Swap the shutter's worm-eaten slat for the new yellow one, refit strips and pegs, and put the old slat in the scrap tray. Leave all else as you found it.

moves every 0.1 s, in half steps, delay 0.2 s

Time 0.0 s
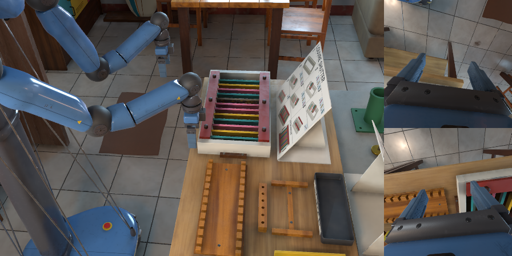C541 R484748524500600500510500599094e412696490 L453748636500600500510500600094e392713590

hold
R490500494500496500500 L497500489500502500500
R477500484500492500500 L490498474501504498460
R453502469500484500500 L479498447502508497460
R430504453500474500500 L472496420504514493460
R415506443500470500500 L465496402504518493500
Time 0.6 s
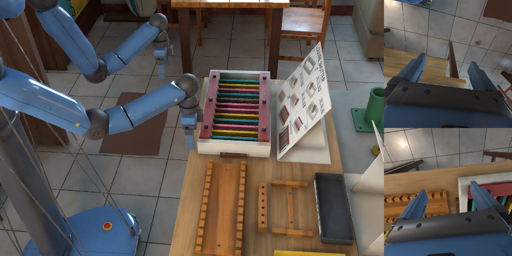C541 R479748521500600500503500600094e406701487 L451748630501600501513499599093e388715586

R410506440500468500460 L463496399503518495460
R410506440499468502460 L465498400502516497460
R412506441499468502460 L465500402498516499466
R413508442499468502460 L470500419497514501500
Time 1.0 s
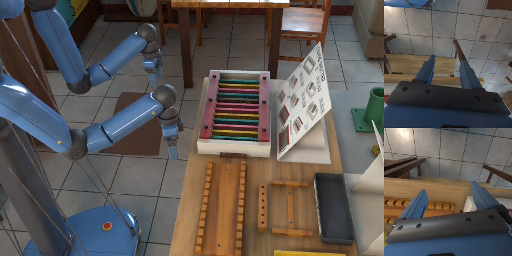C541 R460750508501600500479500598090e388712478 L443747608506600504526495596054e372718574

R413508442500468500460 L479500444498510499500
R412506441500468500467 L488500468498506499500
R411506443500468500500
R412506441499468502500
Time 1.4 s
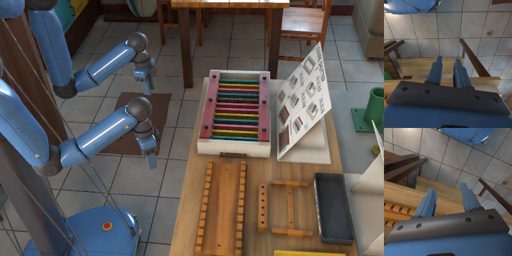C541 R440751495501600501456500590046e368717469 L438747594507600503534495594020e363718571

R412506441499468502500
R412506441499468502500
R412508441497468501500
R413508442497470501500
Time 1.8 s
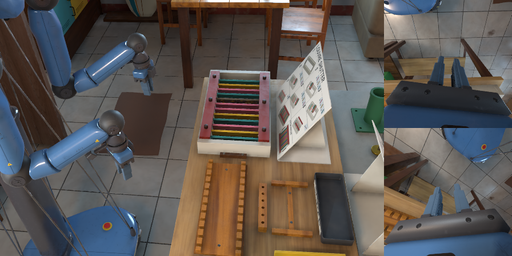C541 R420752482500600501435499576028e346718462 L438747594507600502534496594020e363718571

R414506445499470502500
R429504455500474500500
R451502468500482500500
R474502481497490501500
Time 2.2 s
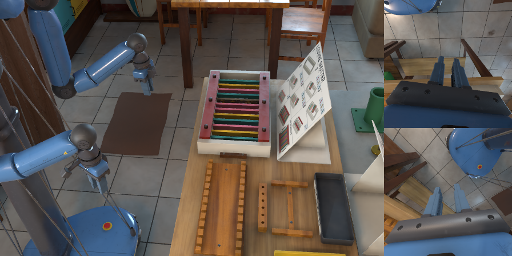C541 R402754471500600501420500560028e325712461 L438747594507600502534496594020e363718571

hold
R500500500
hold
hold
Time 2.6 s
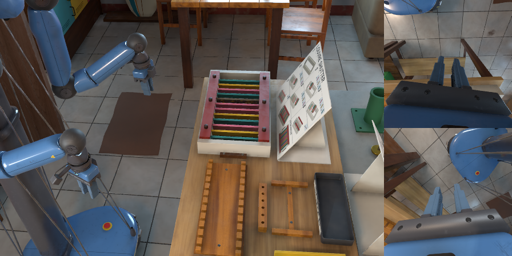C541 R399754468500600500417500556028e321710462 L438747594507600502534496594020e363718571

R498494499 L498494499
R498484499e499484502 L500482500e502484501
R500474500e499470502 L500472500e500470500
R502476501e500470500 L500476500e500470500
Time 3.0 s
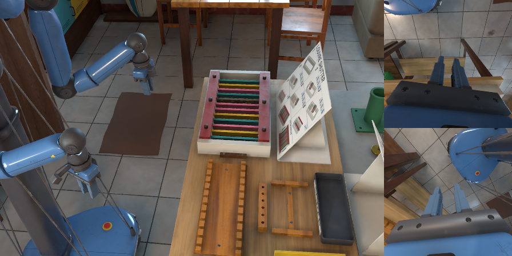C541 R399752468500600500417500556028e321709462 L438745594507600502534496594020e364717571

R500488500e500486500 L500488500e500486500
R500496500
hold
hold
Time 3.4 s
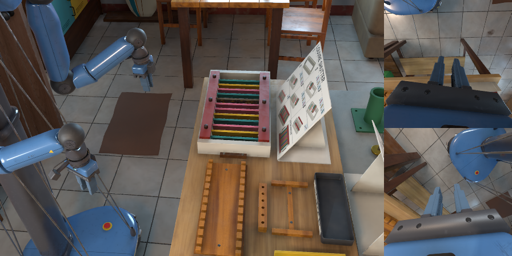C541 R399749468500600500417500556028e321705462 L438742594507600502534496594020e364713571

L500500500
hold
B502501502
B506503505
B511505508
B516507512
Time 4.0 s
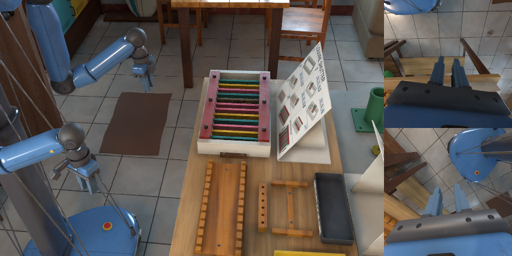C541 R400749469500600500417500556028e322706462 L439742595507600502533496594020e364713571

B521508516
B524510519
B528512522
B531514525
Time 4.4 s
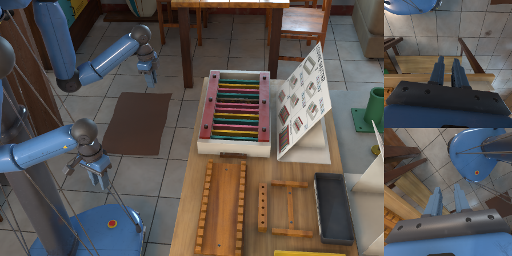C541 R412749474500600500415500552028e334706464 L444742602507600502529496596020e371713575

B534516527
B537517529
B539518531
B540518532
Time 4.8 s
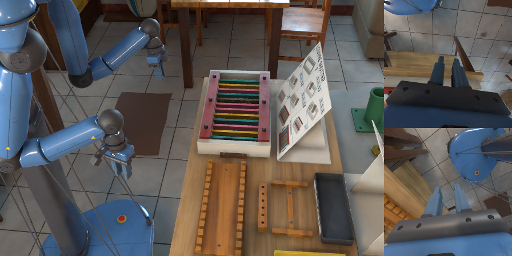C541 R430749486500600500411500545028e354706469 L452742616507600503521496598020e382713583

B542519533
B543519534
B542519534
B541519533
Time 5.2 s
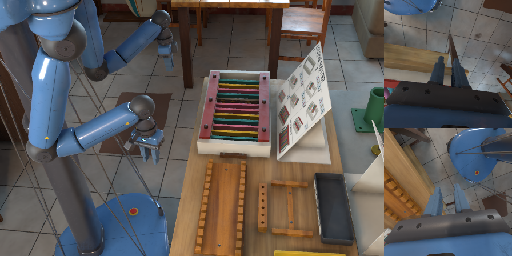C541 R453749502500600500406500535028e378706477 L462742634506600504511496599020e394713593

B541519532
B539518531
B537516529
B535515527
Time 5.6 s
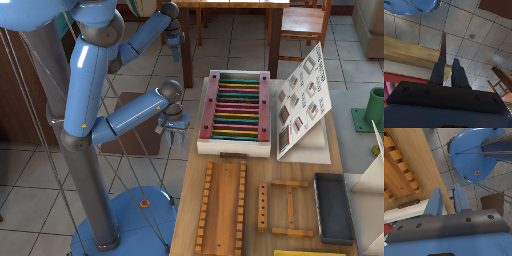C541 R473749520500600500403500526028e401706488 L468742652506600504501496600020e405713605

B532514525
B528513523
B524511519
B520509516
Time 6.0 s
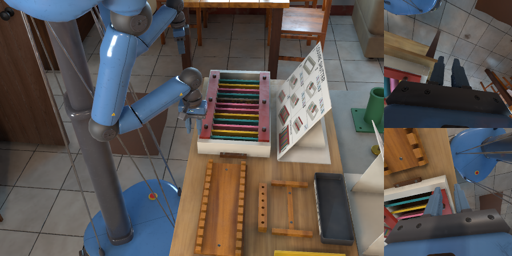C541 R487749535500600500402500518028e418706498 L473742667505600505493496600020e413713615

B516506513
B511504509
B507503505
hold
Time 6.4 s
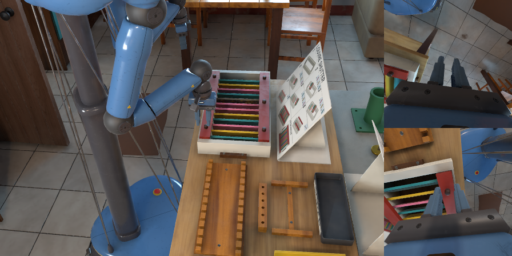C541 R494749544500600499401500514028e427706503 L474742674505600505489496599020e417713620

hold
hold
hold
hold
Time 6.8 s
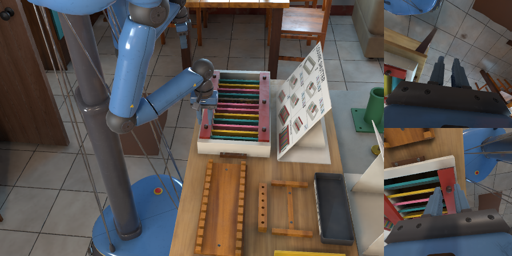C541 R495749544500600500401500514028e427706504 L474742675505600505489496599020e417713620

hold
R504508509
R505518516
R502528517
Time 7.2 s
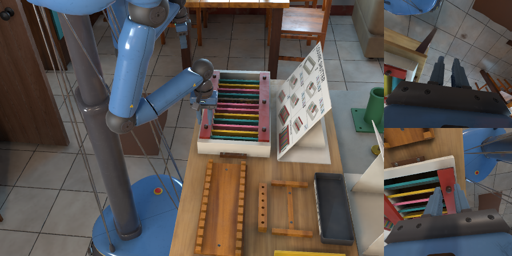C541 R495750545500600500401500514028e428706504 L474742675505600505489496599020e417713620

R502532513
R502530505
R501524503
R499514502
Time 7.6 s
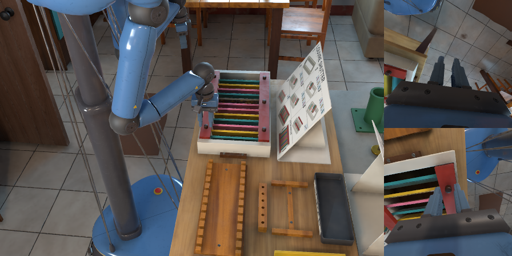C541 R496756548500600500401500514028e430706503 L474742675505600505489496599020e417713620

hold
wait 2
R500500500500500500472
hold
hold
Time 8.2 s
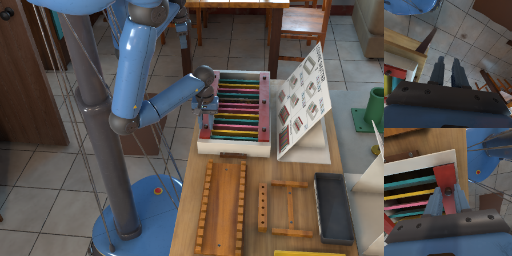C541 R495758548500600500401500514028e430706503 L474742675505600505489496599020e417713620

hold
hold
hold
R501496498
R501492498
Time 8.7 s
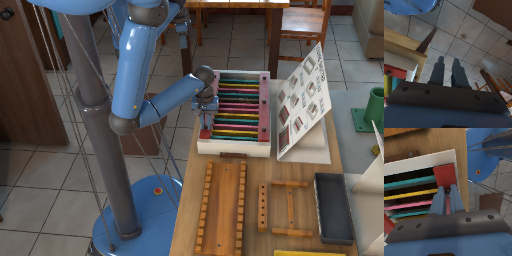C541 R495758548500600500401500514014e430706503 L474742675505600505489496599020e417713620

R501482498
R500470500
R500462500
R500458500
R513466489
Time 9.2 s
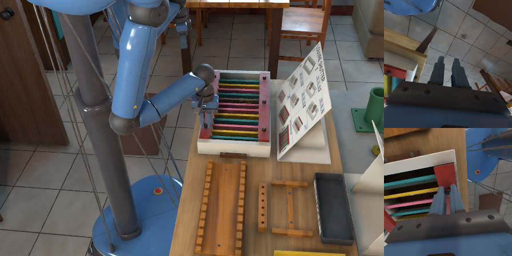C541 R495754548500600500401500514014e430706503 L474742675505600505489496599020e417713620

R537478468
R560488451
R573496440
R578500431
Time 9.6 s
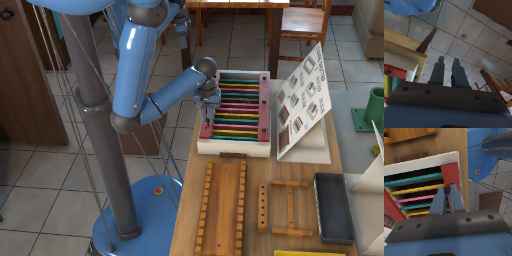C541 R501748543500600500401500514014e431708511 L474742675505600505489496599020e417713620

R578500427
R574500422
R569502419
R561502413
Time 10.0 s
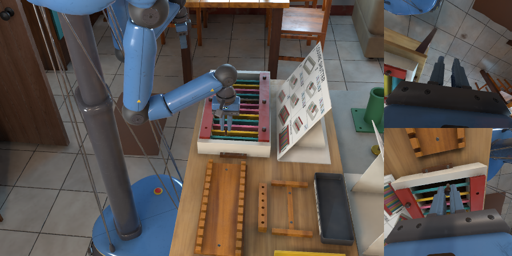C541 R517747528500600501401500514014e443712522 L474742675505600505489496599020e417713620

R552500408
R545502404
R542508402
R539514403
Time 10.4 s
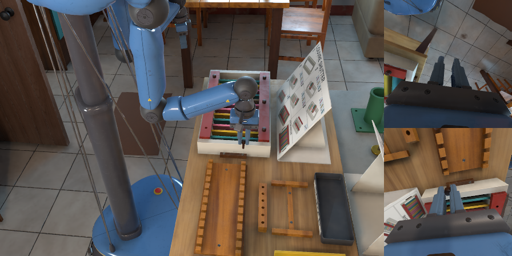C541 R530747508500600500401500514014e457713523 L474742675505600505489496599020e417713620

R539522403
R534528416
R527532435
R518532460
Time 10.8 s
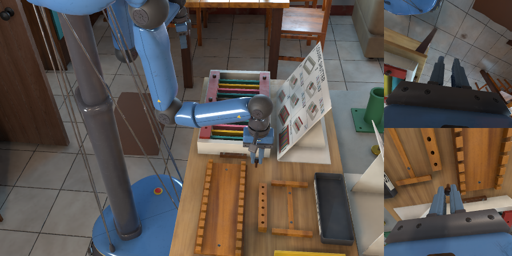C541 R538751487500600500401500514014e469713518 L474742675505600505489496599020e417713620

R508532482
R501524494
R498512499500500500500
R499502502
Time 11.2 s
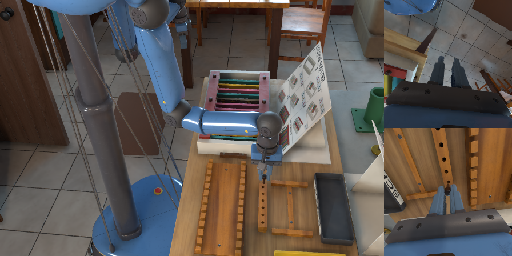C541 R542758479500600500401500514014e471712516 L474742675505600505489496599020e417713620

hold
hold
hold
R499506502
R499512502
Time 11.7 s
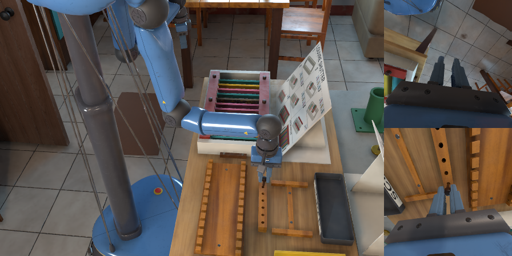C541 R541759480500600500401500514014e471712516 L474742675505600505489496599020e417713620

R499514502
R500516500
R500520500
R500524500
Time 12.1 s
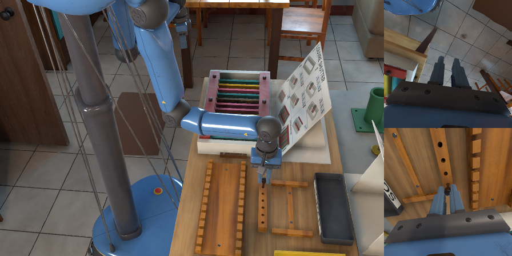C541 R541762480500600500401500514014e471712516 L474742675505600505489496599020e417713620

R500522500
R500518500
R500510500
hold
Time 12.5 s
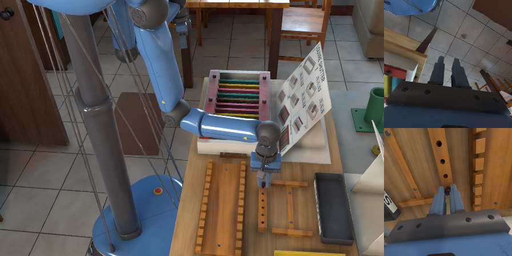C541 R541767480500600500401500514014e471712517 L474742675505600505489496599020e417713620

hold
R500500500500500500514
hold
hold
hold
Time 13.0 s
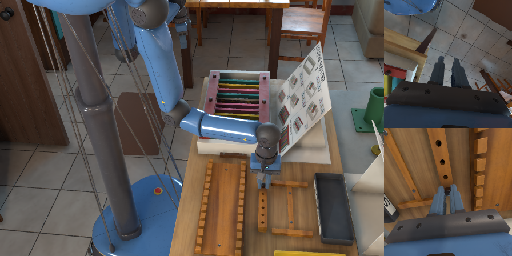C541 R541767480500600500401500514014e470712517 L474742675505600505489496599020e417713620

hold
hold
R500490500
R499474502
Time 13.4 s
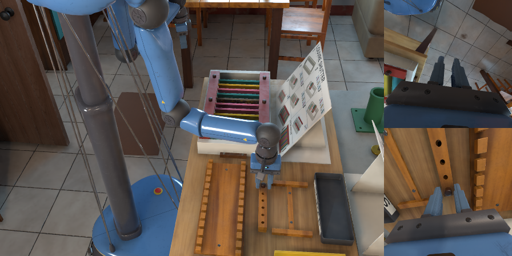C541 R541767480500600500401500514028e470712517 L474742675505600505489496599020e417713620

R503460520
R507452552
R510454579
R511462594
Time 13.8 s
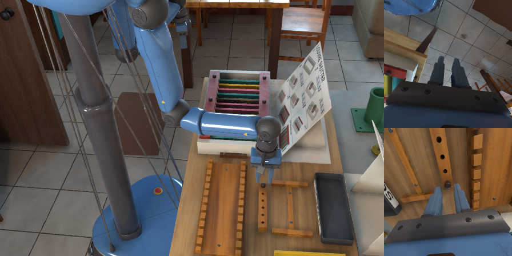C541 R542760485500600500401500514028e470712518 L474742675505600505489496599020e417713620

R514472602
R514478605
R514486605
R514492605
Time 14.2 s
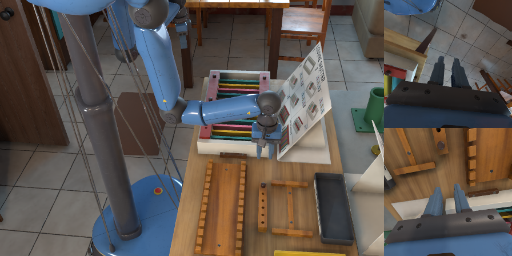C541 R545753507500600499401500514028e469713521 L474742675505600505489496599020e417713620

R513496606
R513498606
R511506591
R508518567
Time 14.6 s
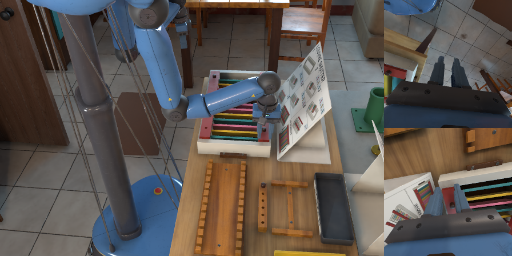C541 R549751530500600499401500514028e471712524 L474742675505600505489496599020e417713620

R505526540
R502530517
R501524503
R500510500
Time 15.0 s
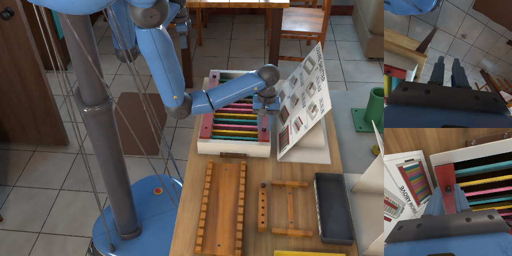C541 R550757540500600499401500514028e473712525 L474742675505600505489496599020e417713620

hold
hold
hold
R500500500500500500472
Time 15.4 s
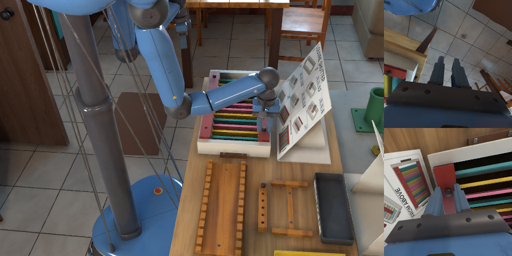C541 R550758540500600500401500514028e472712525 L474742675505600505489496599020e417713620

hold
hold
hold
hold
hold
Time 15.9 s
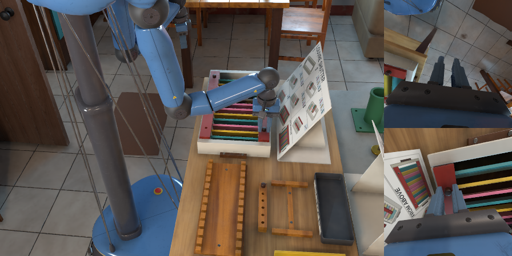C541 R550758540500600500401500514015e472712525 L474742675505600505489496599020e417713620

hold
R500494500
R500488500
R500476500
R500464500
R500458500
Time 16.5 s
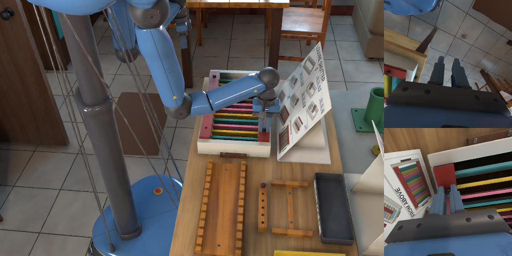C541 R550757540500600500401500514014e473712525 L474742675505600505489496599020e417713620

R498458495
R494472469
R494484441
R491494419
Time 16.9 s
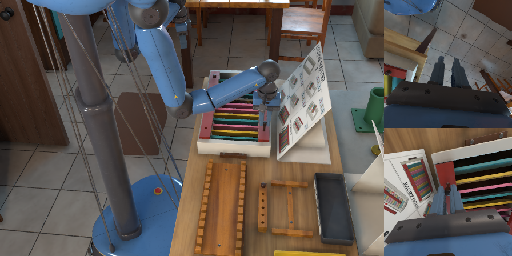C541 R550749539500600500401500514014e474712525 L474742675505600505489496599020e417713620

R487500405
R484502402
R484500402
R484502402
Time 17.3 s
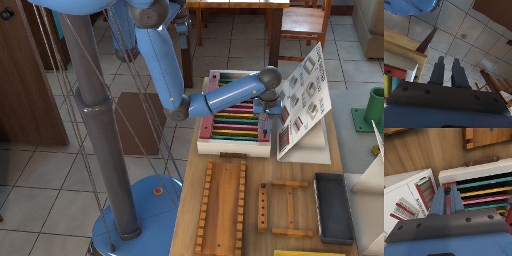C541 R547748520500600501401500514014e471712522 L474742675505600505489496599020e417713620

R487506401
R487512401
R487514401
R486518403
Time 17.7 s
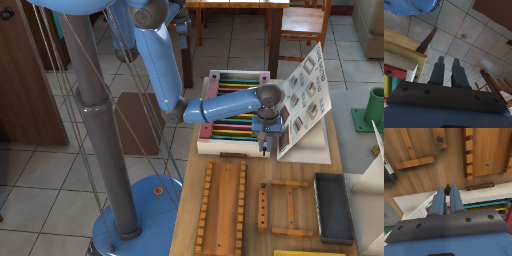C541 R544748499500600501401500514014e470712519 L474742675505600505489496599020e417713620

R489520406
R491524426
R492530449
R497530473
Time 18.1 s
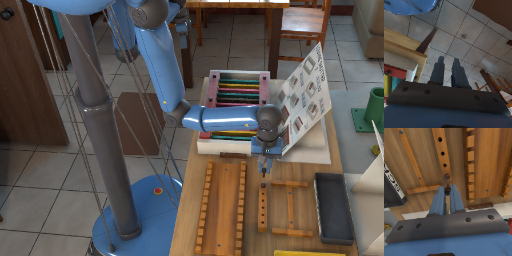C541 R541753478500600501401500514014e473712515 L474742675505600505489496599020e417713620

R500526488
R501516498
hold
hold
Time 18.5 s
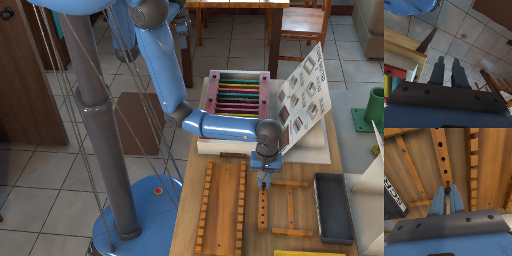C541 R540759473500600500401500514014e473712514 L474742675505600505489496599020e417713620

hold
R500504500
R500510500
R500514500
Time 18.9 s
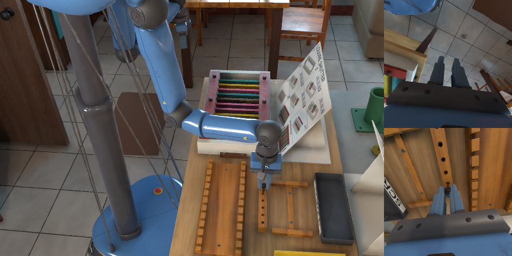C541 R540759473500600500401500514014e473712514 L474742675505600505489496599020e417713620

R500514500
R498518499
R498524499
R500524500
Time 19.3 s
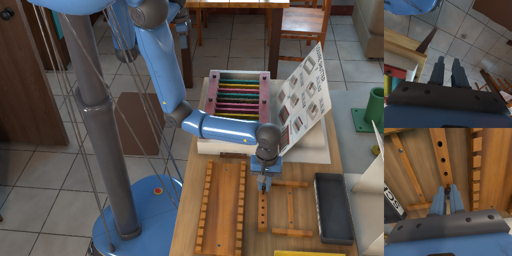C541 R540763473500600500401500514014e472712514 L474742675505600505489496599020e417713620

R500518500
R500510500
hold
hold
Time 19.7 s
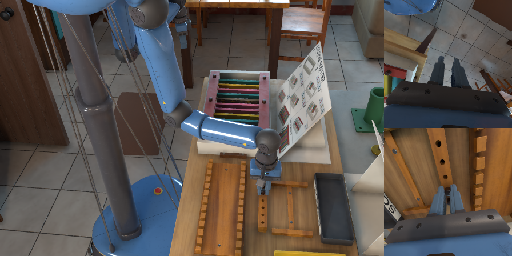C541 R540767473500600500401500514014e472712515 L474742675505600505489496599020e417713620

hold
R500500500500502500514
hold
hold
hold
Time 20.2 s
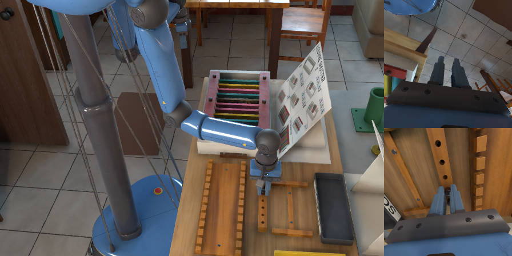C541 R540767473500600500401500515014e472712515 L474742675505600505489496599020e417713620

hold
hold
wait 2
R499490502
R499472502
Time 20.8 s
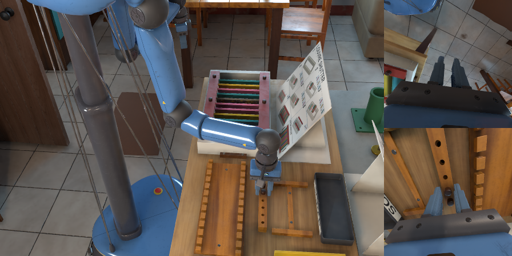C541 R540767473500600500401500515028e472712515 L474742675505600505489496599020e417713620

R493458521
R481452554
R471456580
R468464594
